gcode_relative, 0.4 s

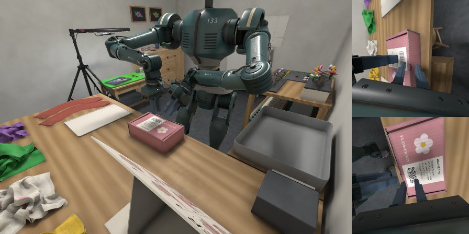R 400 -61 110, 0 0 -100, 99 -10 0, 22. L 350 -32 88, 62 -32 -71, -64 32 -70, 24. Base. Camera 886 371 450, -72 -48 -51, -55 84 -2

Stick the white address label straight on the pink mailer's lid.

T1 G91 G1 X18.0 Y-61.6 Z41.1 A0.1 B-0.2 C0.0 S70.2
T2 G91 G1 X33.8 Y63.5 Z49.8 A5.5 B12.2 C9.0 S69.9
